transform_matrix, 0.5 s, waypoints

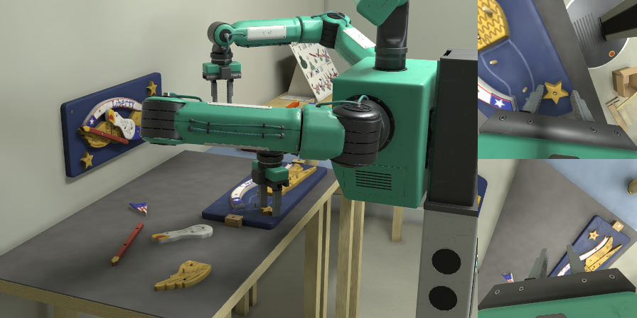R 619 -284 231, 0 0 -100, -75 -67 0, 36. L 341 30 34, 0 0 -100, -80 59 0, 52. Base. Camera -251 1619 715, 37 -88 -31, -92 -39 0
right matrix: 0.666 -0.746 -0.005 0.619 -0.746 -0.666 0.003 -0.284 -0.005 0.002 -1.000 0.231; gripper: 0.036
left matrix: -0.595 -0.804 -0.004 0.341 -0.804 0.595 0.000 0.030 0.002 0.003 -1.000 0.034; gripper: 0.052
base: 0.000 0.000 0.000

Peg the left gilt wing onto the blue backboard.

right matrix: 0.666 -0.746 -0.005 0.619 -0.746 -0.666 0.001 -0.284 -0.005 0.003 -1.000 0.231
left matrix: -0.521 -0.853 -0.006 0.347 -0.853 0.521 0.001 0.071 0.002 0.005 -1.000 0.091
